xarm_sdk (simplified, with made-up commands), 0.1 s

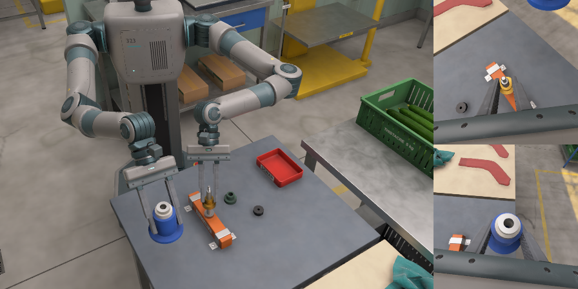R 913 20 221, 60 18 -78, 29 -96 0, 57. L 758 153 124, 56 -7 -82, -13 -99 0, 27. Base. Camera 1549 45 1049, -74 12 -66, 16 99 1
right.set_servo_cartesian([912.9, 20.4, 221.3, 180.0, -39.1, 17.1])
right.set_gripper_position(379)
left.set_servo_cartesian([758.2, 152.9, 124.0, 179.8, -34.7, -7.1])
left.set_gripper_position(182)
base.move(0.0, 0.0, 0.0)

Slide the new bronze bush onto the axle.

right.set_servo_cartesian([912.5, 20.5, 222.3, 180.0, -39.1, 17.1])
right.set_gripper_position(319)
left.set_servo_cartesian([757.3, 153.1, 89.7, 179.8, -34.8, -7.1])
left.set_gripper_position(117)
